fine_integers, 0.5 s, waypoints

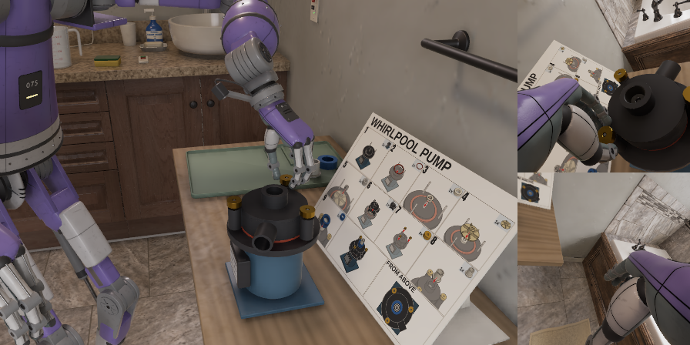R 392 -344 222, 0 0 -100, 100 0 0, 96, tips 15 -12 123, 21 106 124, 4 106 125, -13 107 122. L 533 129 202, 0 0 -100, -97 23 0, 27, tips 15 -26 124, 24 -68 125, 6 -68 125, -10 -40 66. Base. Camera 828 -571 596, -40 80 -45, 89 45 1
39154,-34434,22181,22215,22214,1,9600,1495,-1203,12307,2109,10564,12424,396,10632,12533,-1253,10668,12163,53272,12895,20233,19522,-24575,36,2705,1510,-2566,12437,2365,-6791,12534,607,-6751,12533,-985,-4050,6571,0,0,0

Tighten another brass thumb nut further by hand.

39141,-34446,22170,22211,22218,5,9600,1492,-1200,12307,2112,10562,12425,393,10631,12533,-1256,10666,12164,53344,12929,20233,18781,-25149,49,353,1669,-4630,11829,2227,-5600,12252,609,-5577,12166,-985,-4050,6371,-1,10,0
